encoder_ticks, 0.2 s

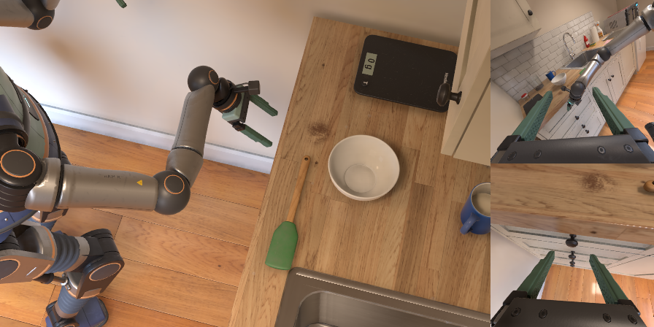R joints 65 27 -78 79 -152 85 96, 611 -225 82, 53 -38 -76, -64 -76 -7, 70. L joints 43 7 4 108 85 -98 129, 449 57 384, 14 -97 -21, -93 -5 -37, 80. Torso joints 328. Camera 82 -1012 1740, 23 39 -89, 86 -50 0
2789,2355,1156,2952,317,3011,3141,70,2532,2123,2092,3279,3011,931,3514,80,328

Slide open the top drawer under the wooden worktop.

2785,2355,1158,2937,318,2993,3133,70,2532,2123,2092,3279,3011,931,3514,80,328
